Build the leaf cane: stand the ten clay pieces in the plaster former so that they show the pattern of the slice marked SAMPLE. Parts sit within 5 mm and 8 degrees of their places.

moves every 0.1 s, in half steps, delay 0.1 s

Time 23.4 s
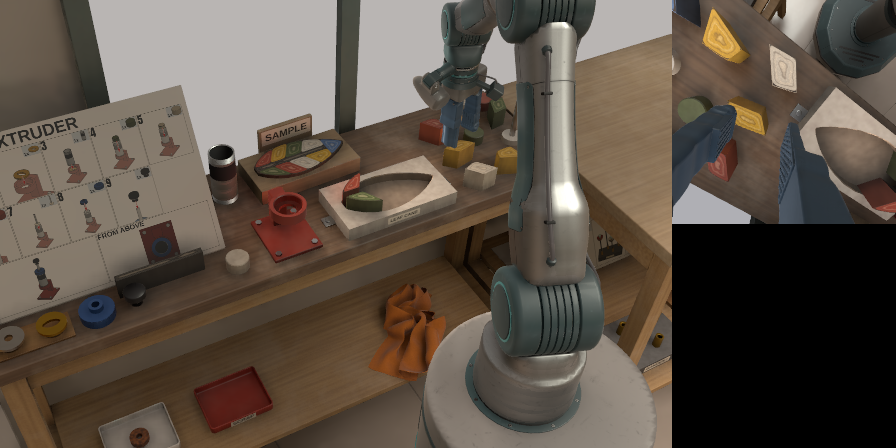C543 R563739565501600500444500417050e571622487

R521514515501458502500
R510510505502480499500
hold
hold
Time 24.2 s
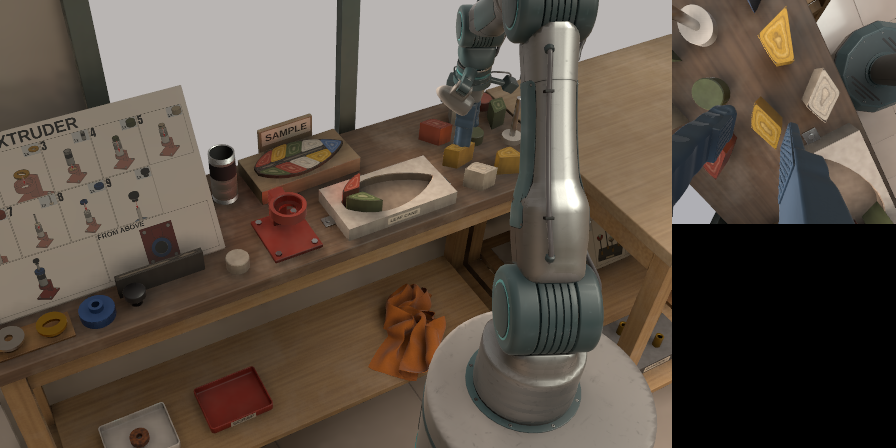C543 R567742568500600500468500405050e572624489

R500538494
R501540496
R499532498
R499520498500500500477
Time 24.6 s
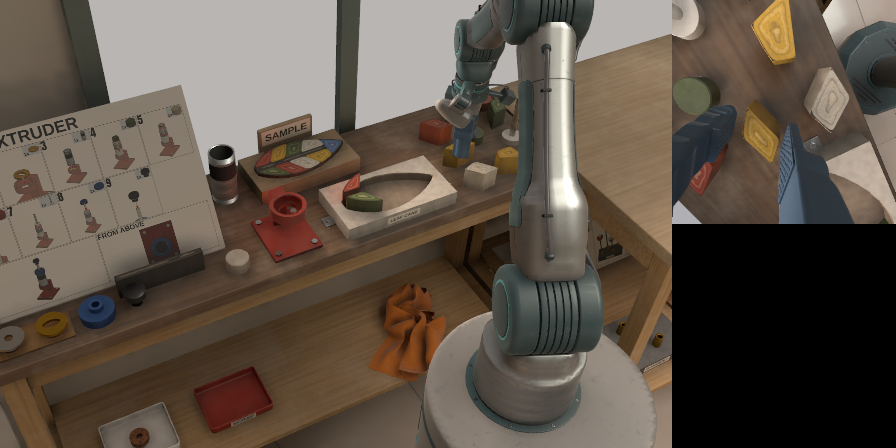C543 R567750567500600500469500405050e572627493

R500508500
R502500501
hold
hold
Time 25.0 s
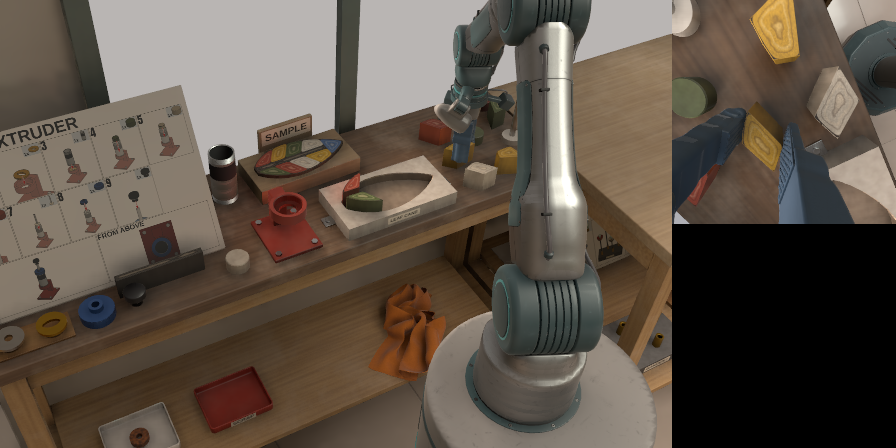C543 R567752568500600499469499405039e572628494

hold
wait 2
R499474498
R499450498
R494418493502496499500
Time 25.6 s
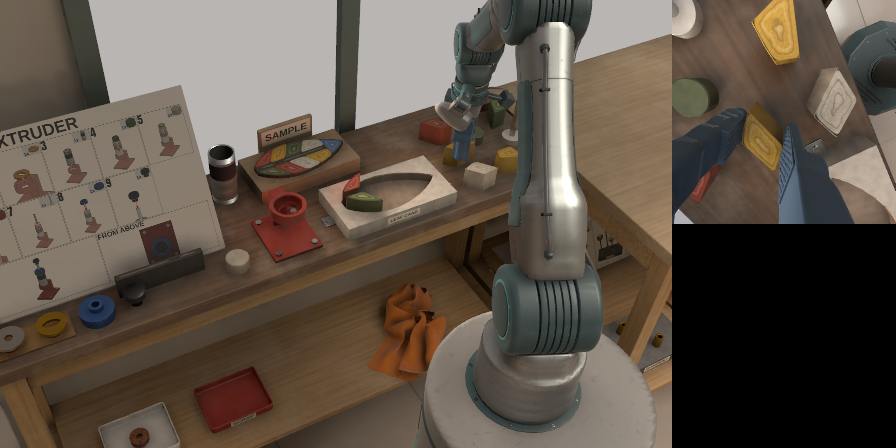C543 R567747568500600500469500405039e572626492

R483406486500490500500
R456420471500476500500
R427452453500462500500
R402480438500448500500
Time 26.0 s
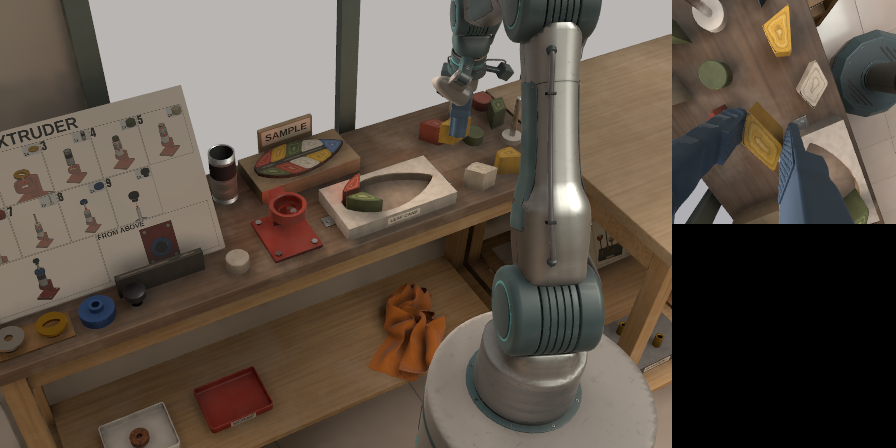C543 R559733563501600500484500401039e569619482

R389490429501440502500
R383496424499436502500
R385498424499438502500
R401500434498446501500
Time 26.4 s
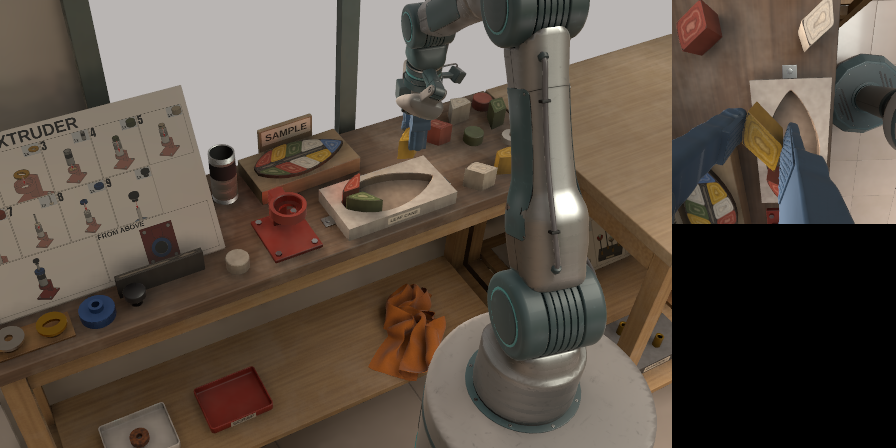C543 R537732548501600501526500403039e561615473

R422506448498458501500
R453528468499474502500
R478548484501488502500
R496552495501496502500
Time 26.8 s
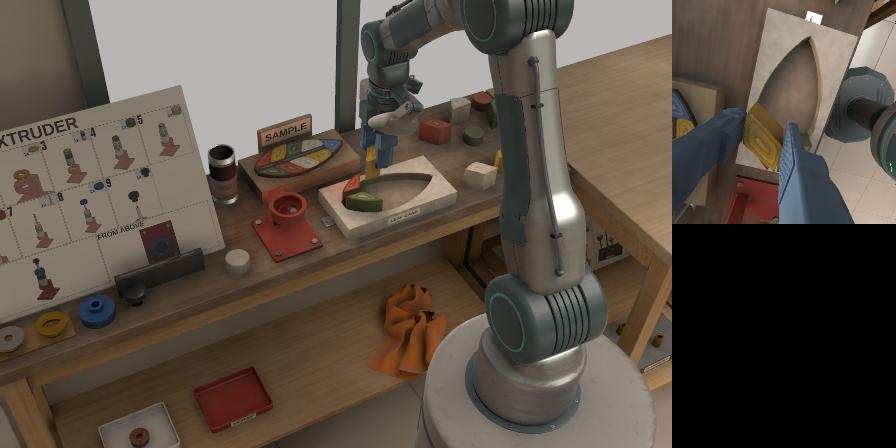C543 R525738541501600500546500411039e556616472

R499538498
R501520498
hold
hold
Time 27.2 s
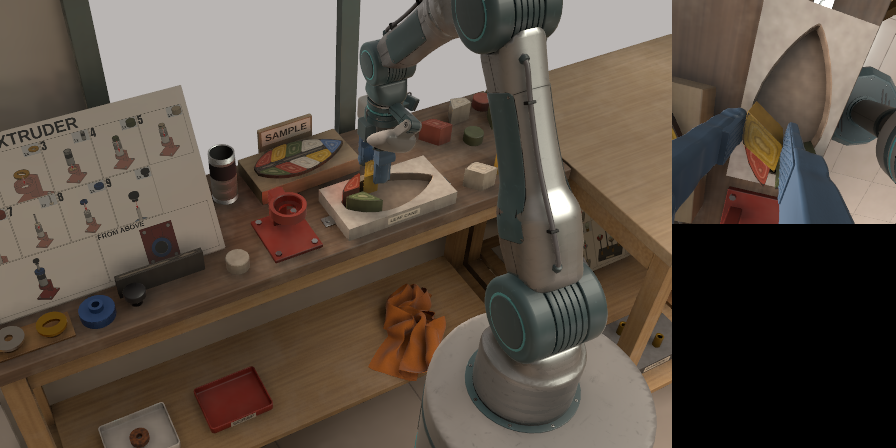C543 R525743541500600500546500411039e555617475

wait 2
R499498498
R498504499498500501500
R496508499498498501500
R496510499498498501500
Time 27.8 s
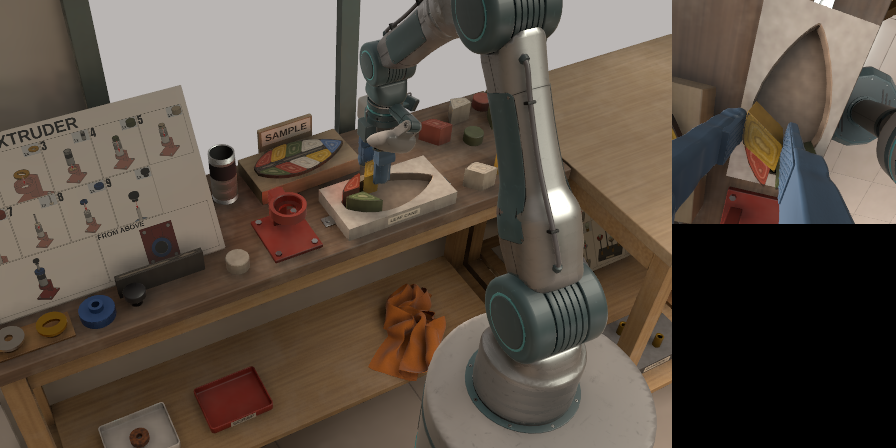C543 R525744541500600499546500411039e555618476

R497508497
R499508496
R501508496
R499508496
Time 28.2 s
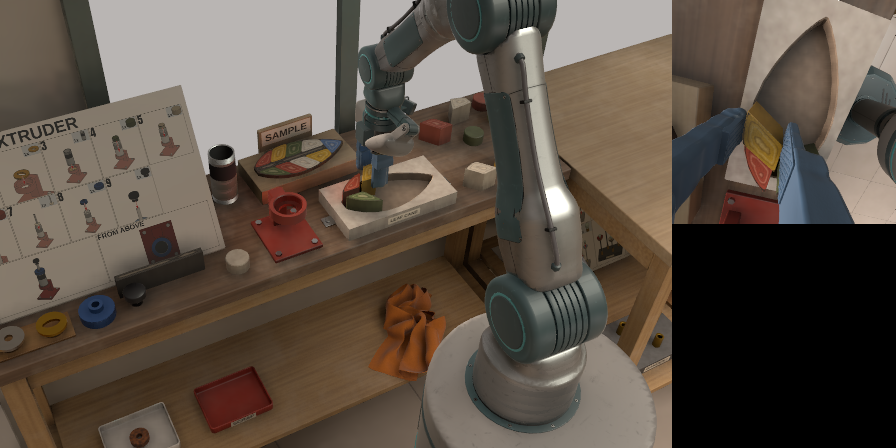C543 R524746541500600499547499412039e554619477

R497508497
R493506498
R494504500
hold
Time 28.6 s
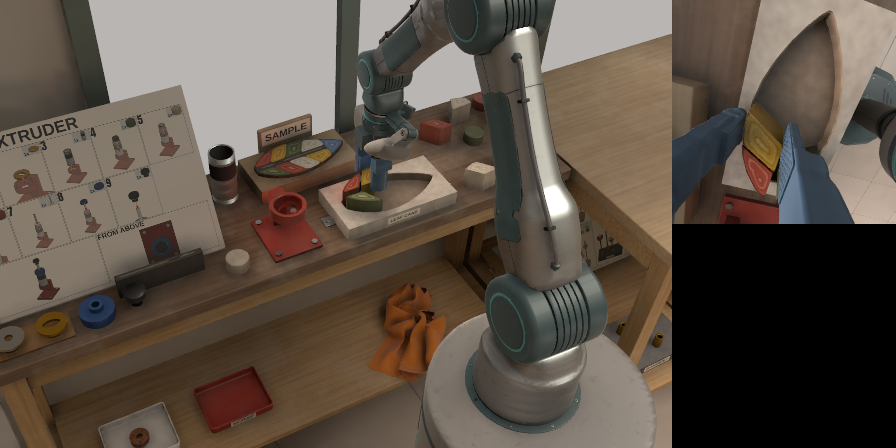C543 R524749541500600499547499412039e553620478

hold
R499496498501500502510
R499496496500500500509
hold
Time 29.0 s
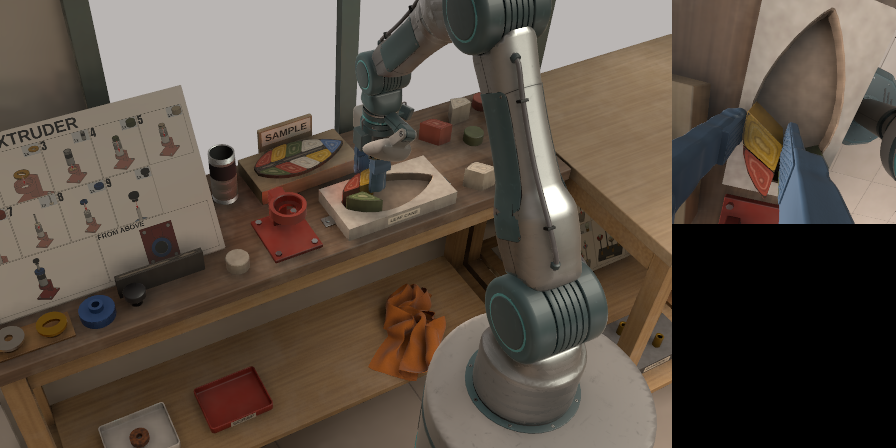C543 R523749541500600499547499412048e553620478

R501492496
R501476496
R503458497
R508448506
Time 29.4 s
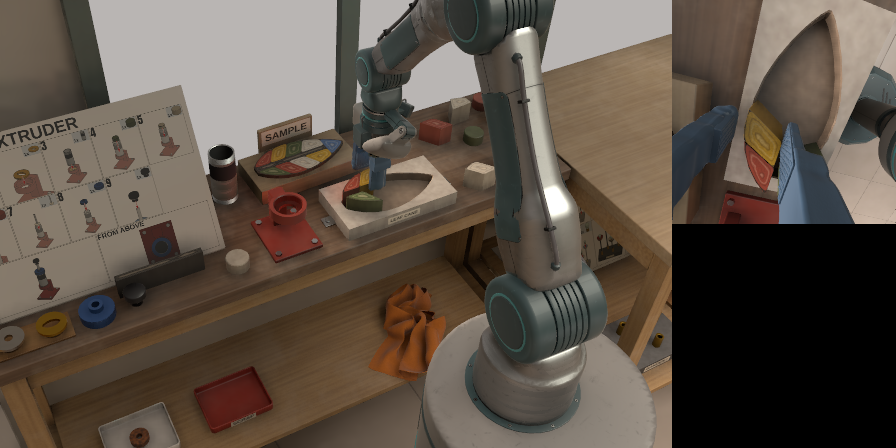C543 R523745541500600499547499412048e554618476

R516450520
R537468545500498500500
R556488569500496500500
R573498589500494500500
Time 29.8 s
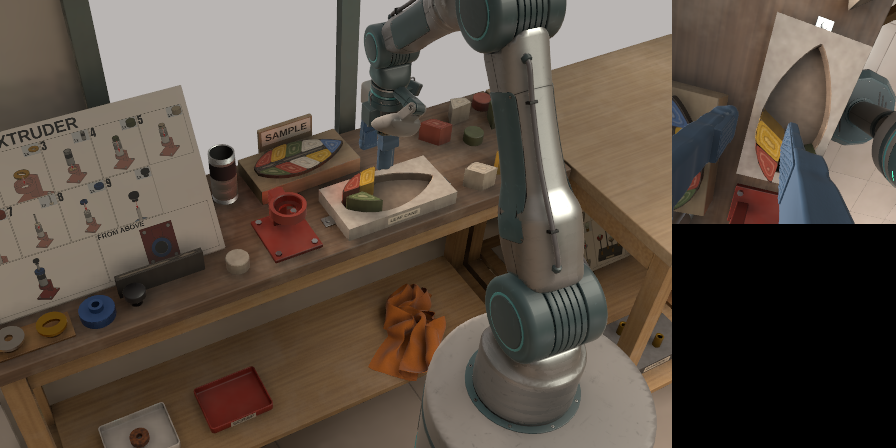C543 R530738549500600499548499412048e557619478

R580498599
R582498601502496499500
R582500601504494499500
R579504597504494499500
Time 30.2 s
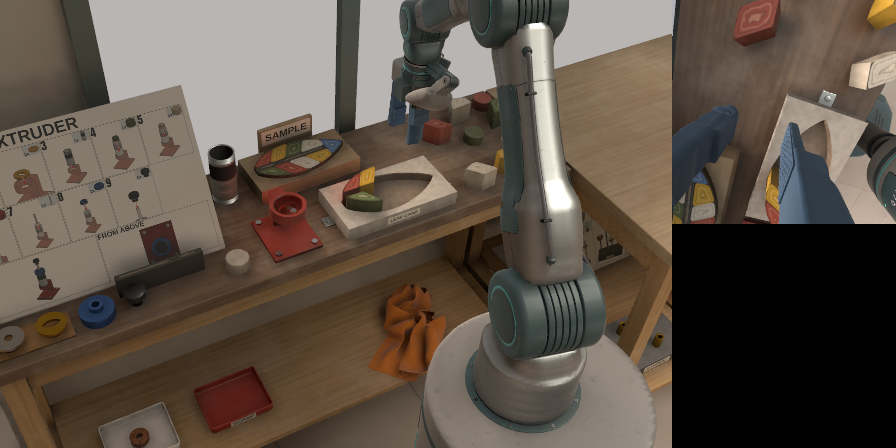C543 R546738570500600499551499414048e563626490

R573510591502496499500
R556514567502498499500
R536514543
R516506518504498499500
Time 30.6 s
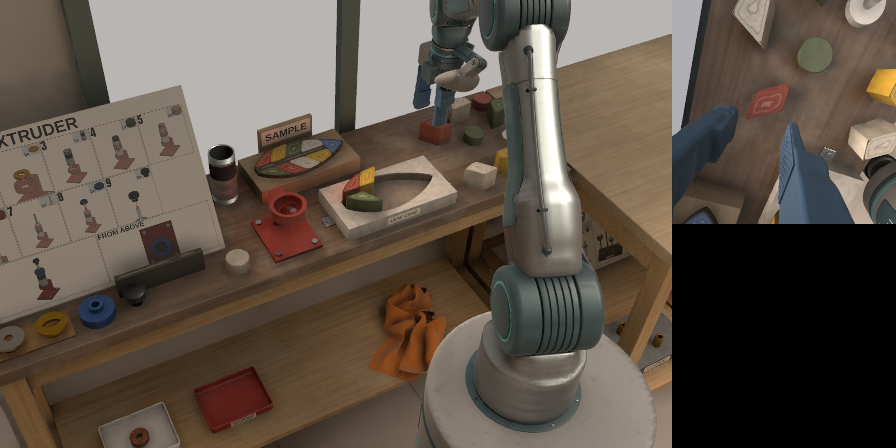C543 R558741585499600499553499415048e568634501

hold
hold
hold
hold
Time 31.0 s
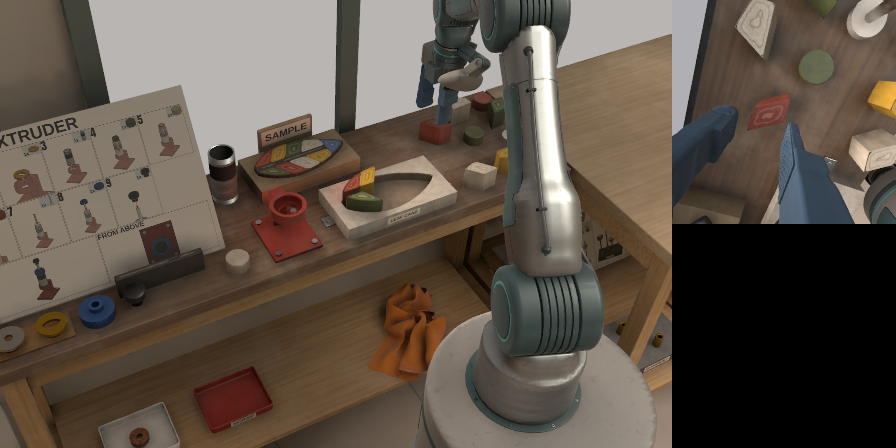C543 R558741586500600500554500416048e568634501

R499512498
R501526496
R501540496
R501540496
R499532498
